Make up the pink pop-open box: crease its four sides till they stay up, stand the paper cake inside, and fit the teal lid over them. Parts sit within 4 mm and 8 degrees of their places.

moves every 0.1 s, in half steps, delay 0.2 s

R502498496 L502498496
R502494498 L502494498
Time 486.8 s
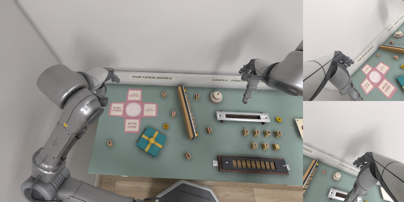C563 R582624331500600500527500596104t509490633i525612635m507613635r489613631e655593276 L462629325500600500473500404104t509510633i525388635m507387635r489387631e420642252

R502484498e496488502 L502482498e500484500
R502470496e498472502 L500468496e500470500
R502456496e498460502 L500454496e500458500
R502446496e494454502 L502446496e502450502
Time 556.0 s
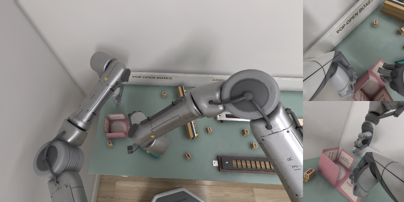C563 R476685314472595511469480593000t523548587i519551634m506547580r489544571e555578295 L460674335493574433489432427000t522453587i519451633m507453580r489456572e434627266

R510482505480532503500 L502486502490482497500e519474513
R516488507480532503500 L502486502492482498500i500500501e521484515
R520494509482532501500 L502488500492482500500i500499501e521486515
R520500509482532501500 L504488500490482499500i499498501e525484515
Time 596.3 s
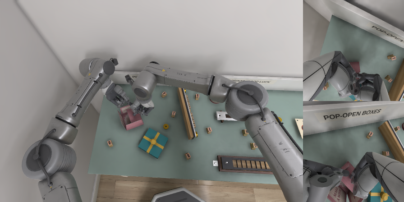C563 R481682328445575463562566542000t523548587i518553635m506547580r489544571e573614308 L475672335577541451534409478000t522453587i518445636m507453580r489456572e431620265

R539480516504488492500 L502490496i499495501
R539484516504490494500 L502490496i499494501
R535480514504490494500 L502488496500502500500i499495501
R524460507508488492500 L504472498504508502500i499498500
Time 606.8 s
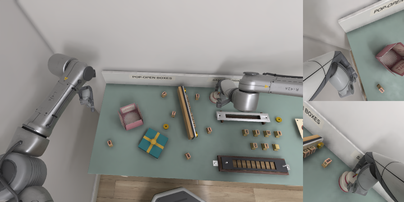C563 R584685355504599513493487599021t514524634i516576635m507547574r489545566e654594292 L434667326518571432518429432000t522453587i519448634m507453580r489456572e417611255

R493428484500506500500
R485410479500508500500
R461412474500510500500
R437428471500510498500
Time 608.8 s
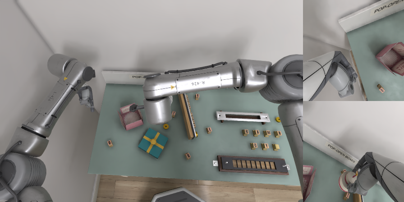C563 R508658333508599511521487597021t514525634i516576635m507547574r489545566e582585306 L433667326518571432518429432000t522453587i519448634m507453580r489456572e417610254

R401502475500508502500t499504499
R405506475500508502500t500505499
R429510480502506502500t499505499
R455514488502506502500t499504499
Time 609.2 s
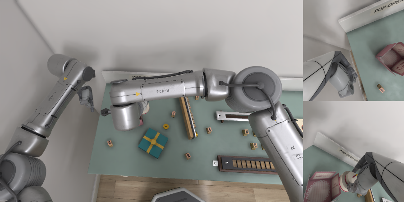C563 R486659328509599511526487596021t514525634i516576635m507547574r489545565e559588300 L433667326518571432518429432000t522453587i519448634m507453580r489456572e417610254

R480510495t499504499
Rt499504499
Rt499505499
Rt499505500
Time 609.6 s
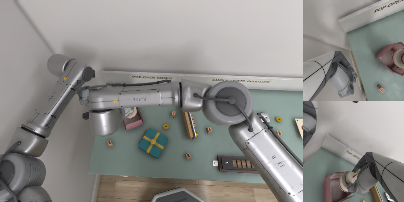C563 R475662325510599511531487594021t514525634i516576635m507547574r489545565e547592294 L433667326518571432518429432000t522453587i519448634m507453580r489456572e417610255

Rt499504500
Rt499504499
R502504498t499505499
R502516498t499505499
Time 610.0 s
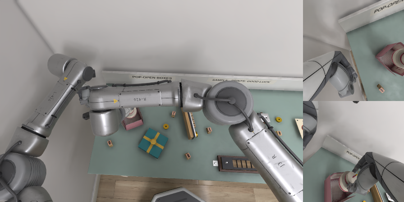C563 R475662325509599511530487594021t514525634i516576635m507547574r489545565e547592295 L433667326518571432518429432000t522453587i519448634m507453580r489456572e417610255

R502534498500498500500t499504499
R502548498t499504499
R502558498t499504499
R504560498t499505499
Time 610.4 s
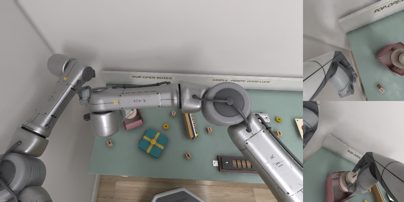C563 R475665325509599511530487595020t514525634i516576635m507547574r489545565e547595295 L433667326518571432518429432000t522453587i519448634m507453580r489456572e417610255

R504556498t499505499
R502546498t499505499
R502536498t499504499
R504526498t499504499
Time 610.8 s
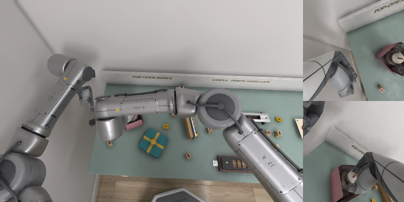C563 R475678325509599511529487595020t514525634i516576635m507547574r489545565e545602295 L433667326518571432518429432000t522453587i519448634m507453580r489456572e417610255

R504516498t499502500i500498500
Rt500501500i500501500
Rt500499500
hold
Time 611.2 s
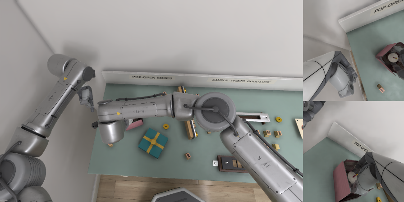C563 R475684325509599511530487595021t514525634i516576635m507547574r489545565e544606294 L433667326518571432518429432000t522453587i519448634m507453580r489456572e417610254

Rt500498500i500501500
hold
hold
Ri500501500m500500502r500500502
Rm500500504r500499504
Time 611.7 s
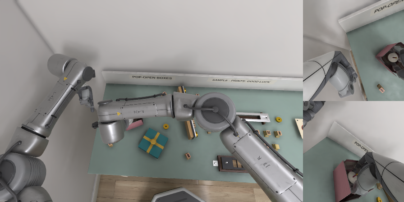C563 R475684325509599511529487595024t514523634i516578635m507547574r489545565e544606294 L433667326518571432518429432000t522453587i519448634m507453580r489456572e417610255

Rm500500505r500499505
Rt500499500m500500502
Rm500500502r500500502
Rm500500502r500500501
Rr500500501
hold
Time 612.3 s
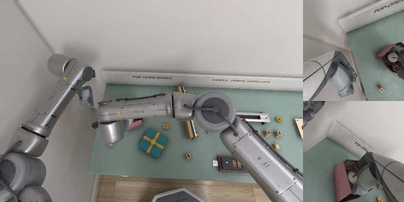C563 R475684325509599511529487595025t514522634i516580635m507546579r489544571e544606294 L433667326518571432518429432000t522453587i519448634m507453580r489456572e417610255

hold
R504476496
R502452494498500502500
R502426496496500504500
R504408498496500504500
R508400494496500504500
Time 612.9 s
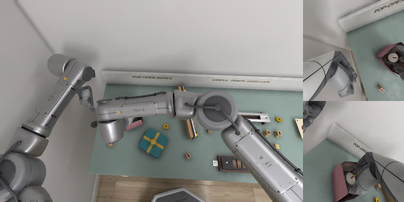C563 R475680325508599510529488595025t514522634i516580635m507546580r489544571e545603295 L433667326518570431518429432000t522453587i519448634m507453580r489456572e417610255

R517406485496502504500t500501500i500498500
R538438462496502502500t500502500i501497500e539466514
R559476441496500502500t500504500i501495500m500501498r500500498e549484523
R570508430496500502500t500502500i500499500m500501501r500500501e553502527
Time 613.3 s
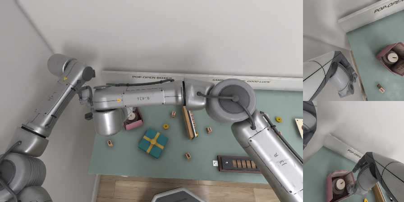C563 R476661324505600508530491595025t514522634i516579635m507546580r489544571e550591296 L433667326518570431518429432000t522453587i519448634m507453580r489456572e417610255

R570522428494500504500t500504499i500496499m500501500r500500499e543492518
R568534427t500499500i499501500m500500502r500500501e533486512
R566542429494502502500e527500511
R559556437494502502500
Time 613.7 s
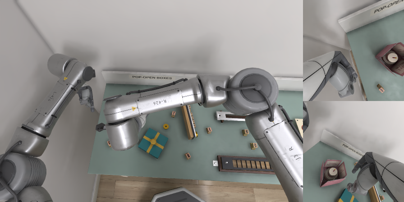C563 R488660310503600505530494595020t514525634i517576635m507547580r489543571e561587301 L434667326518570431518429432000t522453587i519448634m507453580r489456572e418610255

R551566449494502502500i500501500
R534564470494500502500
R515552487
R504532496
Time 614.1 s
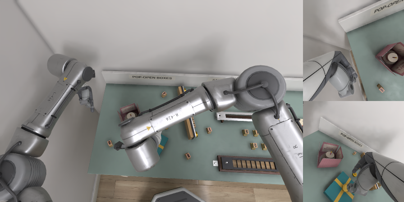C563 R500671298500600502531498595022t514524634i516577635m507547580r489544571e565590303 L433667326519571432518429432000t522453587i519448634m507453580r489456572e417611255

hold
hold
hold
R504504498
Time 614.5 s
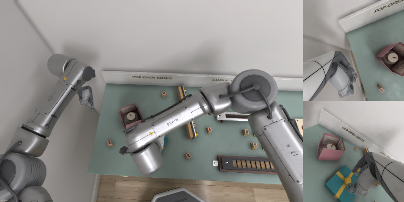C563 R502678296500600501530499595022t514524634i516577635m507547581r489544571e565595304 L433667326518571432518429432000t522453587i519448634m507453580r489456572e417611255

R502514498
R502524498
R502528498
R502526498
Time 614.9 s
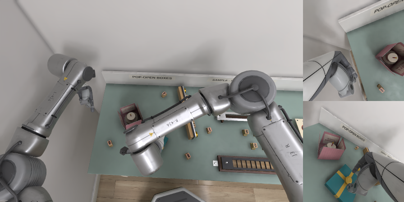C563 R502680296500600500530500595022t514524634i516577635m507547581r489544571e565596304 L433667326518571432518429432000t522453587i519448634m507453580r489456572e417611255

R502520496
R502510498
hold
hold
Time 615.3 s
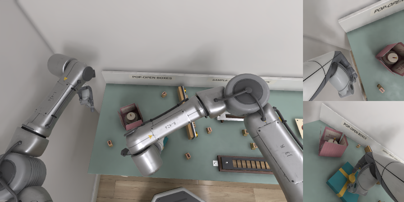C563 R502686296500600500530500595022t514524634i516577635m507547581r489544571e564599304 L433667326518571432518429432000t522453587i519448634m507453580r489456572e417611255

Rt500501500i500499500
Rt501504500i500495500
hold
Rt501504500i500495500
Rt501503500i500495500
Ri500495500
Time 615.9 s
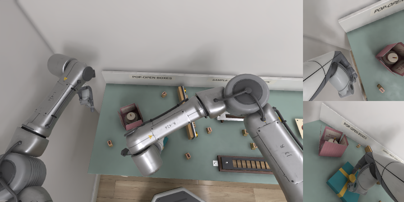C563 R502686296500600500530500595017t515527634i516574635m507547580r489544571e564599304 L433667326518571432518429432000t522453587i519448634m507453580r489456572e417611255

Rt500503500i500495500
Ri500497500
Ri500497499m500500499
Rt500503499i500496498m500500497r500500497
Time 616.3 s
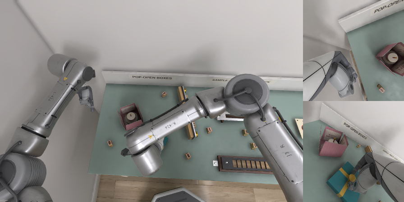C563 R502686296500600500530500595013t515529634i517570636m507547580r489544571e564599304 L433667326518571432518429432000t522453587i519448634m507453580r489456572e417611255

Rt501505499i501494498m500500496
Ri501495499r500500497
Rt500505499m500500497r500501497
Rm500500497
hold
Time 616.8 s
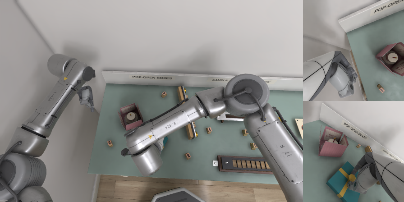C563 R502686296500600500530500595012t515530634i517568635m507547577r489544568e564599304 L433667326518571432518429432000t522453587i519448634m507453580r489456572e417611255

R502496498
R502480496500492502500
R504460496502480504500
R504436498506472504500
R504420498506468504500 L504498498
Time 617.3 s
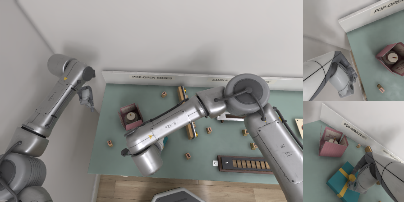C563 R502684296500600500528500596012t515530634i517568635m507547574r489545566e565598304 L433667326518570432518429432000t522453587i519448634m507453580r489456572e417611255

R504412496506466506500 L510506503496492498500
R502414500506466506500 L518516509490484495500
R489424517506466506500 L529528520486478493500
R472440535506468504500 L535536524486474491500
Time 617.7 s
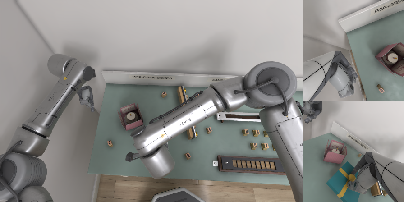C563 R502672296497600503510497599012t515530634i517568635m507547574r489545566e572586304 L434667326519570431518429432000t522453587i519448634m507453580r489456572e418611255

R459462552506468504500 L539540526484472491500
R453480560506466506500 L539540522484470491500
R451492566508466508500 L543538518484470491500
R451498566508466508500 L545536512484472491500
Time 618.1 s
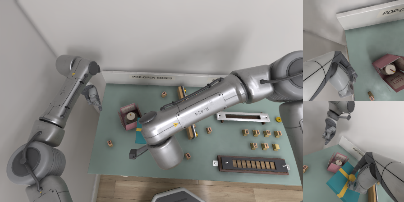C563 R496657302492599507483492598012t515530634i517568635m507547574r489545566e580578304 L441674331537560429525420445000t522453587i519448634m507453580r489456572e428616264

R449502565508466508500 L550532499484472491500
R451506564506466508500 L551528487486472491500
R464514546506470506500 L541522482486476491500
R478518529506476506500 L531512484488480493500
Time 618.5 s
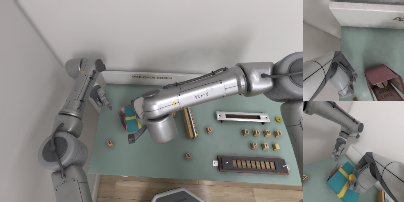C563 R485656316486599508459486590012t515530634i517568635m507547574r489545566e584582306 L451682335556549433529413461000t522453587i519448634m507453580r489456572e439622270

R491514512504486504500 L519504487494488496500
R500506504
hold
L502498496
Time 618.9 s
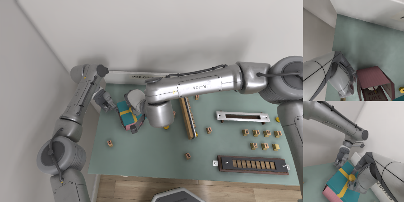C563 R479659324481598509445482582012t515530634i517568635m507547574r489545566e586587308 L457685333567541438530409472000t522453587i519448634m507453580r489456572e436626268

R504500498500500502500
hold
R502498498 L504496494
L506496494
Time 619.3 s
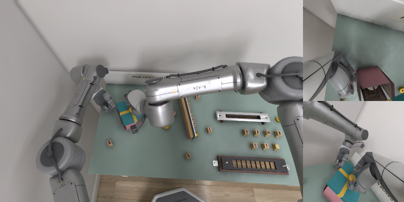C563 R479659324481598509445482581012t515530634i517568635m507547574r489545566e586587308 L457685332567541438530409472000t522453587i519448634m507453580r489456572e436626268

hold
hold
hold
R502512494498502500500
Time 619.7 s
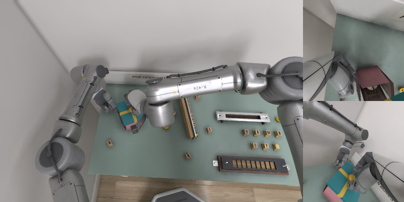C563 R479659324480598509445482581012t515530634i517568635m507547574r489545566e586588308 L458685332567541438530409472000t522453587i519448634m507453580r489456572e435626267

R500524492496504498500
R500528494
R500520498
R498512502
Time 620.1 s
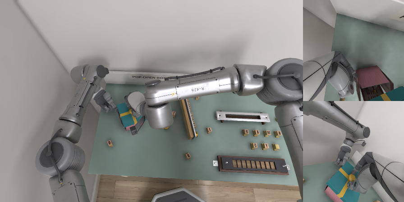C563 R479663323481598507446484583012t515530634i517568635m507547574r489545566e585589308 L458685332567541438530409472000t522453587i519448634m507453580r489456572e435626267

R492502506
R488498505
R484498503
R486502501496500492500
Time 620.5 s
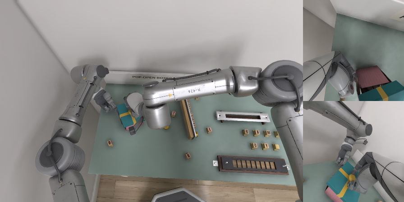C563 R478665324482598507446484583012t515530634i517568635m507547574r489545566e583591308 L458685332567541438530409472000t522453587i519448634m507453580r489456572e435626267

R490506501493500484500
R492508504491502480500
R494510504491500478500
R500512502493500484500
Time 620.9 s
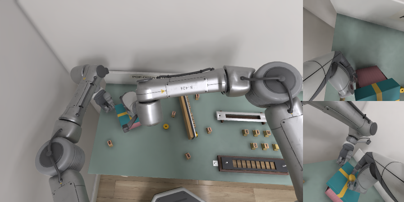C563 R474666325489599504445491583012t515530634i517568635m507547574r489545566e578591307 L458685332567541438530409472000t522453587i519448634m507453580r489456572e435626267

R506514500497500490500
R508512500
R506508498t501504499i500497499r500500499
R504504498500500500500t500501500i500499500r500500499
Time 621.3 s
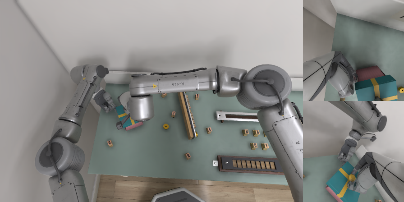C563 R474669325500600499445500583012t515530634i517568635m507547574r489545566e573592306 L458685332567541438530409472000t522453587i519448634m507453580r489456572e435626267

R502500498t500499500i500501500r500500501
Rr500500501
Rt500499500i500501500
Rt500499500i500501500
Rt500497500i500504500
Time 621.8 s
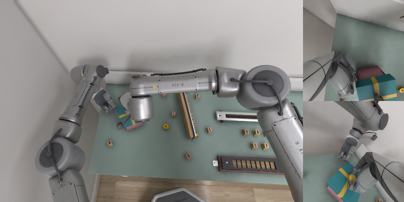C563 R475670325501600499445501583014t515528634i517569635m507547574r489545566e572593306 L458685332567541438530409472000t522453587i519448634m507453580r489456572e435626267

Rt499495500i500508500m500500502r500500501
Rt499496500m500499503r500499503
Rt500499500i499504500m500499504r500499504
Rm500500504
Rr500500502
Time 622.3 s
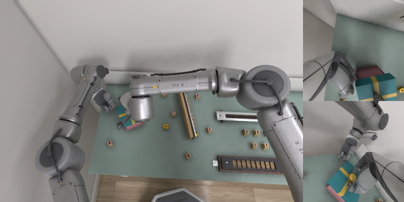C563 R475671325500600499445501583020t514525634i517575635m507547575r489544567e572593306 L458685332567541438530409472000t522453587i519448634m507453580r489456572e435626267

hold
hold
R504498494
R506498492
R507498490
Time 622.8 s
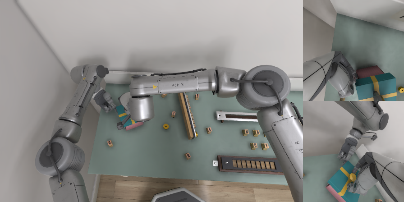C563 R475671325500600499445501583021t514525634i516577635m507547580r489544571e572593306 L458685332567541438530409472000t522453587i519448634m507453580r489456572e435626267

R506498492i500499500
hold
hold
R500498502
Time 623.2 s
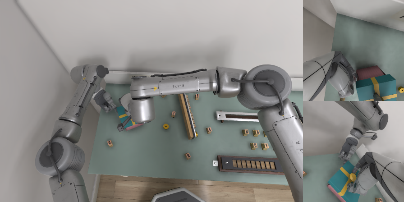C563 R475671324500600499445501583021t514525634i516577635m507547580r489544571e573593306 L458685332567541438530409472000t522453587i519448634m507453580r489456572e435626267

R498498504
R500498504
hold
hold
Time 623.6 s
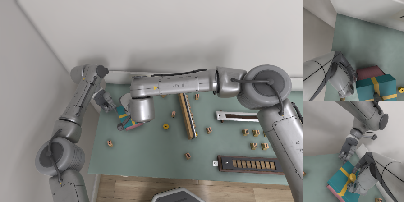C563 R475671325501600499445501583021t514525634i516576635m507547580r489544571e573593306 L458685332567541438530409472000t522453587i519448634m507453580r489456572e435626267

hold
R502500498
R502502498
R502504498
R502506496
Ri500501500
hold
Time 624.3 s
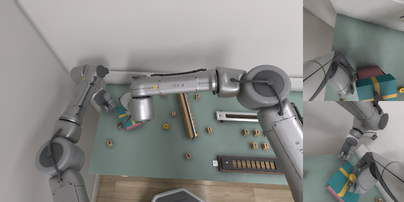C563 R475671325500600500445500583020t514525634i516576635m507547580r489544571e573593306 L458685332567541438530409472000t522453587i519448634m507453580r489456572e435626267

R502506498
hold
L500498498
L490496499502500504500
Ri500501501 L476492501506500508500
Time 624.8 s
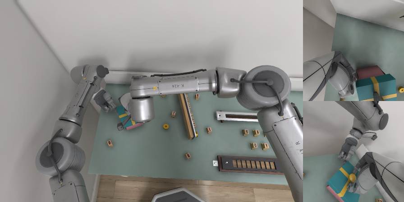C563 R475671325500600500445500584021t514525634i516576635m507547580r489544571e573593306 L458685332567541438530409472000t522453587i519448634m507453580r489456572e435626267

L460484494509500511500e477478489
Rt500501500 L451476485511500511500e459476478
L447468475511500511500
Ri500502500 L449466473509500511500
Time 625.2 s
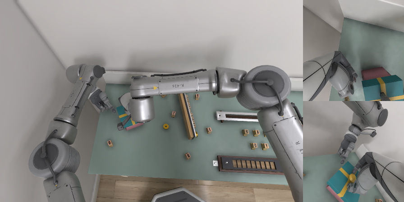C563 R475671325500600500445500584020t514525634i516575635m507547580r489544571e572593306 L451684332565547440535412468000t522453587i519448634m507453580r489456572e432624266

L459470476507500510500
Ri500503500 L473478483508500508500
Rt500499500 L489488489
R504506498
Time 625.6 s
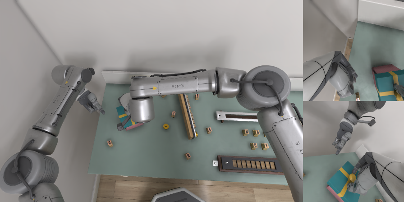C563 R475671325500600500445500584020t514525634i516576635m507547580r489544571e573593306 L441678328561556444541417462000t522453587i519448634m507453580r489456572e421619257

Ri500502501 L502498498
hold
hold
hold
hold
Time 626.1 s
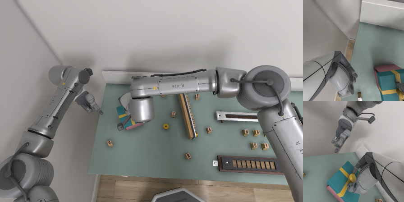C563 R475671325500600500445500584021t514525634i516576635m507547580r489544571e573593306 L440677327560557444542418461000t522453587i519448634m507453580r489456572e418618255

L502500500
Ri500503501
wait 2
R504498498
R504486498t500499500i500503500
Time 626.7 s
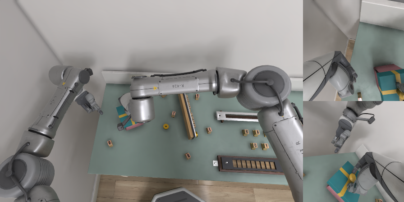C563 R475671325500600500445500584021t514525634i517576636m507547580r489544571e573593306 L440677327560557444542418461000t522453587i519448634m507453580r489456572e419618255

R502470498t499495500i499507500
R504452496t499492500i500507499
R516436491t499493500
R531426488
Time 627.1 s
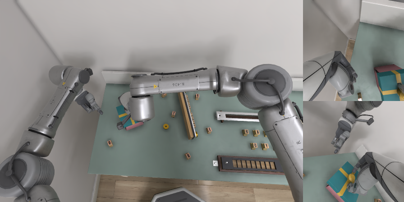C563 R475668325500600500445501583024t514523634i516581636m507547580r489544571e573592306 L440678327560557444542418461000t522453587i519448634m507453580r489456572e419618255

R553438479
R571460474t500499500
R569476474
R553486481
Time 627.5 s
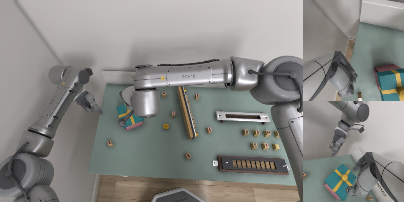C563 R480655323500600500445500584033t513517634i516586635m507547580r489544571e580583306 L440677327560557444542418461000t522453587i519448634m507453580r489456572e419618255

R529494487
hold
hold
hold
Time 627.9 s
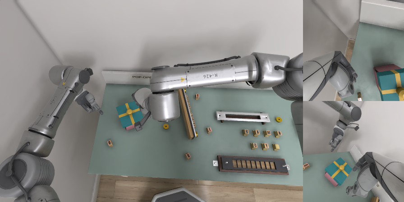C563 R491652319500600500445500583034t513516634i516586635m507547580r489544571e590579306 L440677327560557444542418461000t522453587i519448634m507453580r489456572e419618255

hold
R504498498
hold
hold
